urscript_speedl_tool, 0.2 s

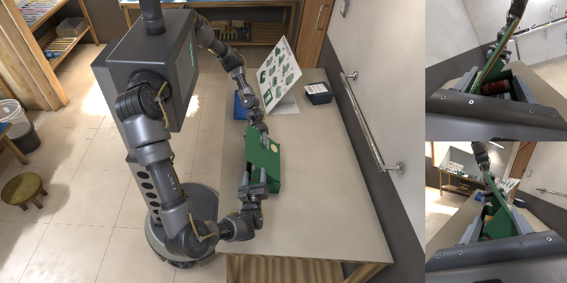R 130 907 650, 18 -2 98, 84 -51 -16, 64. L 152 909 794, -9 -3 -100, -86 51 6, 76. Base. Camera 1821, -3 74 68, 100 5 0

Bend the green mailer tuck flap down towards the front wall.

speedl(in_tool([0.129, 0.020, -0.075, 0.10, 0.03, -0.86]), a=5) # right
rq_move(177) # right
speedl(in_tool([0.000, 0.000, 0.000, 0.00, 0.00, 0.00]), a=5) # left
rq_move(79) # left
set_base([0.000, 0.000, 0.00])
